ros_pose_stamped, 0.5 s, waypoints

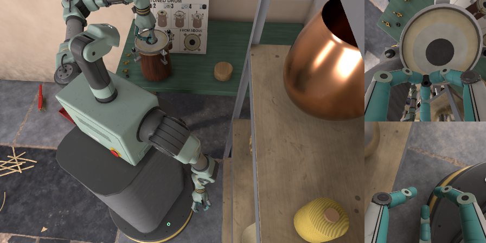R 88 -314 333, -34 -25 -91, -28 95 -15, 36, tips 0 -26 146, 22 13 147, -22 13 147. L 471 232 1025, -1 0 -100, 98 19 0, 13, tips 0 16 132, 11 -6 132, -12 -7 132. Base. Camera -224 -478 1839, 42 33 -85, 56 -83 -4
right_pose: {position: {x: 0.0883, y: -0.3137, z: 0.3331}, orientation: {x: 0.125, y: -0.969, z: 0.103, w: 0.187}}
right_gripper: {position: 0.0356}
right_thumb: {thumb_x: 0.0000, thumb_y: -0.0257, thumb_z: 0.1464}
right_index: {index_x: 0.0223, index_y: 0.0129, index_z: 0.1467}
right_middle: {middle_x: -0.0225, middle_y: 0.0129, middle_z: 0.1467}
left_pose: {position: {x: 0.4709, y: 0.2323, z: 1.0248}, orientation: {x: -0.635, y: -0.773, z: 0.000, w: 0.003}}
left_gripper: {position: 0.0125}
left_thumb: {thumb_x: 0.0000, thumb_y: 0.0160, thumb_z: 0.1317}
left_index: {index_x: 0.0115, index_y: -0.0065, index_z: 0.1318}
left_middle: {middle_x: -0.0119, middle_y: -0.0067, middle_z: 0.1321}
base: {forward: 0.0000, left: 0.0000, turn_left: 0.000}

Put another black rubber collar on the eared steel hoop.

right_pose: {position: {x: 0.0879, y: -0.3142, z: 0.3330}, orientation: {x: 0.125, y: -0.969, z: 0.103, w: 0.187}}
right_gripper: {position: 0.0350}
right_thumb: {thumb_x: 0.0000, thumb_y: -0.0257, thumb_z: 0.1470}
right_index: {index_x: 0.0230, index_y: 0.0130, index_z: 0.1466}
right_middle: {middle_x: -0.0220, middle_y: 0.0130, middle_z: 0.1466}
left_pose: {position: {x: 0.4755, y: 0.1543, z: 1.0166}, orientation: {x: -0.635, y: -0.773, z: 0.002, w: 0.001}}
left_gripper: {position: 0.0000}
left_thumb: {thumb_x: 0.0000, thumb_y: 0.0126, thumb_z: 0.1297}
left_index: {index_x: 0.0077, index_y: -0.0041, index_z: 0.1284}
left_middle: {middle_x: -0.0079, middle_y: -0.0044, middle_z: 0.1284}
